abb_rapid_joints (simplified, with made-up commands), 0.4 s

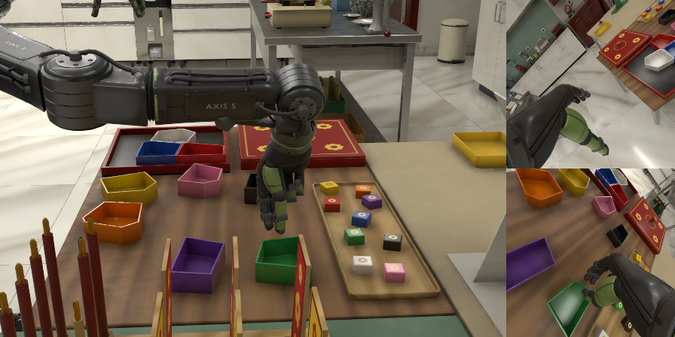R joints 63 70 -58 47 100 -92 -98, 409 -608 60, -9 -26 -96, 29 92 -28, 16, tips 15 31 125, 24 62 125, 6 62 126, -10 40 66, -21 39 59. L joints 75 57 -42 100 84 -89 3, 500 274 275, 1 0 -100, -82 57 0, 96, tips 15 12 123, 21 -106 124, 4 -106 125, -13 -107 122, -28 -104 102. Torso joints 325. Base. Camera -78 -1327 495, 49 79 -37, 85 -53 -1
T_ROB_R: MoveAbsJ [62.9,70.5,-57.7,47.3,99.9,-92.0,-98.0], v10, fine, tool0;
T_ROB_R: g_MoveTo 15.6;
T_ROB_R: Set_thumb [15.1,31.1,124.7];
T_ROB_R: Set_index [23.6,61.6,125.0];
T_ROB_R: Set_middle [6.3,61.9,125.5];
T_ROB_R: Set_ring [-9.5,39.8,66.3];
T_ROB_R: Set_little [-21.1,39.0,59.2];
T_ROB_L: MoveAbsJ [75.0,57.1,-42.2,100.1,84.5,-88.7,3.2], v10, fine, tool0;
T_ROB_L: g_MoveTo 96.0;
T_ROB_L: Set_thumb [15.1,12.0,123.1];
T_ROB_L: Set_index [21.1,-105.7,124.2];
T_ROB_L: Set_middle [4.0,-106.2,125.3];
T_ROB_L: Set_ring [-12.5,-106.9,121.5];
T_ROB_L: Set_little [-28.1,-104.4,102.2];
Set_torso [325.2];
Set_base [0.0,0.0,0.0];

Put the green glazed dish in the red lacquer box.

T_ROB_R: MoveAbsJ [59.1,69.3,-57.5,45.6,101.0,-88.6,-100.1], v80, fine, tool0;
T_ROB_R: g_MoveTo 4.9;
T_ROB_R: Set_thumb [15.1,37.1,124.7];
T_ROB_R: Set_index [23.6,57.6,126.0];
T_ROB_R: Set_middle [6.3,56.9,125.5];
T_ROB_R: Set_ring [-9.5,39.9,66.5];
T_ROB_R: Set_little [-20.9,39.0,59.2];
Set_base [0.1,0.0,0.0];
